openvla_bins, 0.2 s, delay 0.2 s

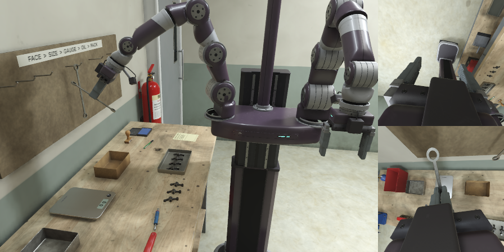R -356 -118 1010, -61 77 18, -7 -28 96, 7. L 439 75 768, 0 92 39, -98 -7 17, 94. Camera 743, 0 -92 -39

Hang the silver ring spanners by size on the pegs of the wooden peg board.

108 115 128 135 121 135 1 128 128 128 128 128 128 255
